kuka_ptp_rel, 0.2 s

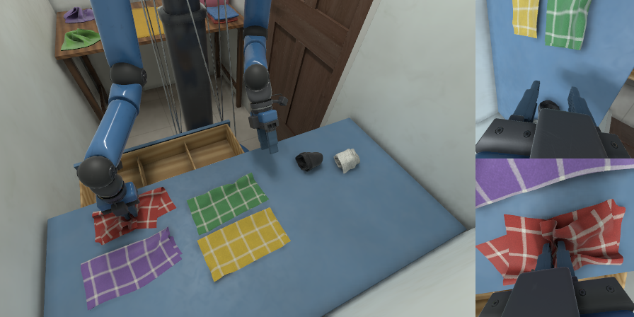R joints 24 9 80 0 -89 -22, 457 -382 765, 0 0 -100, -2 -100 0, 12. L joints -26 -12 113 -16 -70 -62, 459 90 859, 57 0 -82, -82 0 -57, 51. Torso joints 718. Base. Camera 861 -220 1444, -55 27 -79, 41 91 2

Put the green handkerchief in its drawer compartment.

R: PTP_REL {A1 0.01, A2 0.10, A3 -0.19, A4 -0.01, A5 0.01, A6 -0.02}
R: GRIP(19.1)
